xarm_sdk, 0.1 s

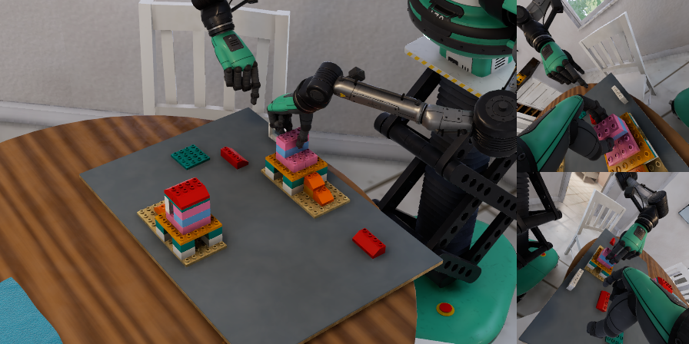R 471 -235 141, 0 0 -100, 0 100 0, 49, tips 15 3 124, 15 90 126, 6 44 74, -10 41 66, -22 39 60. L 466 -55 116, 2 -1 -100, 0 100 -1, 30, tips 15 -23 124, 24 -68 125, 7 -68 123, -10 -43 56, -22 -42 51. Base. Camera 1375 1080 1162, -46 -64 -62, -81 58 1
right.set_servo_cartesian([470.9, -234.6, 140.6, 179.7, -0.1, -180.0])
right.set_gripper_position(433)
right.move_thumb(15.2, 3.0, 124.4)
right.move_index(14.9, 90.0, 125.7)
right.move_middle(6.1, 43.6, 73.9)
right.move_ring(-9.7, 40.5, 66.0)
right.move_little(-21.6, 39.0, 59.6)
left.set_servo_cartesian([465.9, -54.8, 116.0, -179.6, 1.1, 179.7])
left.set_gripper_position(268)
left.move_thumb(15.4, -22.9, 124.1)
left.move_index(24.2, -68.1, 124.8)
left.move_middle(6.5, -68.2, 123.3)
left.move_ring(-9.9, -42.8, 55.9)
left.move_little(-22.2, -41.6, 50.8)
base.move(0.0, 0.0, 0.0)

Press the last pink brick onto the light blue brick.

right.set_servo_cartesian([469.9, -233.9, 139.2, 179.7, -0.1, -180.0])
right.set_gripper_position(429)
right.move_thumb(15.1, 3.1, 124.4)
right.move_index(14.9, 89.8, 124.9)
right.move_middle(6.1, 43.6, 74.1)
right.move_ring(-9.5, 40.3, 66.4)
right.move_little(-21.5, 38.9, 60.0)
left.set_servo_cartesian([466.1, -54.9, 121.6, -179.5, 1.1, 179.7])
left.set_gripper_position(337)
left.move_thumb(15.4, -17.9, 124.1)
left.move_index(24.2, -73.1, 124.8)
left.move_middle(6.5, -74.2, 124.3)
left.move_ring(-9.9, -41.8, 57.9)
left.move_little(-22.2, -40.6, 51.8)
base.move(-0.2, 0.1, 0.0)
